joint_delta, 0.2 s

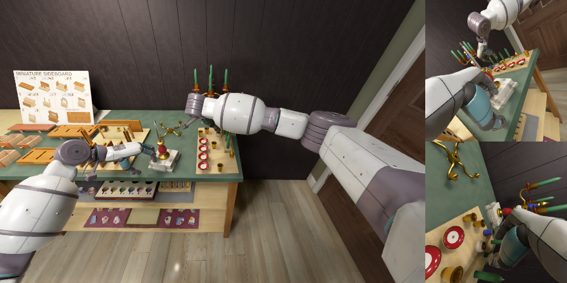R joints 98 42 -75 91 24 -94 42, 859 -343 91, -8 -60 -80, 99 -17 3, 25, tips 22 26 153, 22 90 155, 8 54 93. L joints 66 28 -31 94 78 -67 -40, 769 41 44, 11 -31 -94, -30 89 -33, 61, tips 22 -17 153, 30 -99 155, 6 -99 154. Torso joints 422. Base. Head -24 40. Camera 219 -35 565, 70 -32 -64, -41 -91 0

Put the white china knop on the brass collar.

R491505500489492518500501t500500500i500500500m500501500 L501500497496498497501499t500501500i500500500m500502501 B500500500
